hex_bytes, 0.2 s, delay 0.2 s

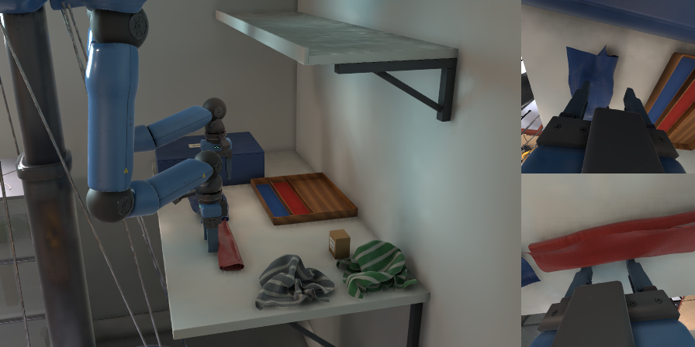R -143 693 1326, 0 100 0, 22 0 -98, 63. L -148 629 1659, 0 100 0, 97 0 23, 63. Base. Camera 709, 0 35 94, 100 1 0

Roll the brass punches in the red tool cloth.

7F480F79D7EA8147AC53E800800800800800800540800800800
